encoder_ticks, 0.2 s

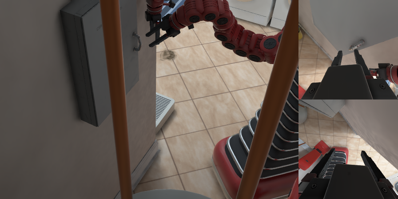R joints 52 35 -34 4 13 -37 19, 655 -170 1169, 0 0 -100, 0 -100 0, 80. L joints 18 20 -31 24 -28 -39 17, 724 13 1297, 60 -36 -71, 6 -87 49, 36. Torso joints 833. Camera 1070 1286 2294, -18 -68 -71, -96 26 -1
2643,2441,1664,2091,2200,1631,2266,80,2254,2278,1694,2321,1726,1600,2247,36,833

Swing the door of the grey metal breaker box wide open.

2643,2441,1664,2091,2200,1631,2266,80,2159,2266,1719,2334,1667,1610,1967,36,833
